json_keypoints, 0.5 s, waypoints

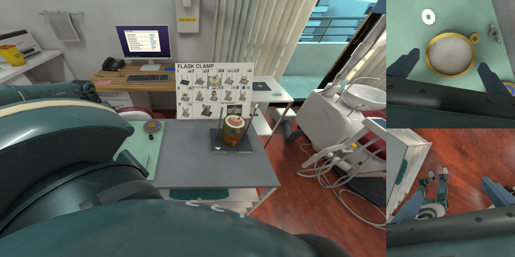R 373 -303 476, 0 0 -100, 0 -100 0, 110. L 167 685 63, 0 0 -100, 100 -4 0, 110. Base. Head 42 45. Camera 90 54 536, 53 47 -71, 67 -74 0
{"right": {"points": [372.9, -303.4, 595.8, 373.1, -238.4, 475.8, 372.9, -368.4, 475.8]}, "left": {"points": [166.5, 684.6, 183.4, 231.5, 682.1, 63.5, 101.7, 687.8, 63.4]}, "base": [0.0, 0.0, 0.000], "head": [0.735, 0.785]}

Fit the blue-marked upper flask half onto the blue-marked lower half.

{"right": {"points": [372.8, -303.1, 595.6, 372.9, -238.1, 475.6, 372.8, -368.1, 475.7]}, "left": {"points": [166.4, 684.3, 159.8, 231.5, 681.8, 39.9, 101.7, 687.5, 39.8]}, "base": [-0.1, 0.1, 0.000]}
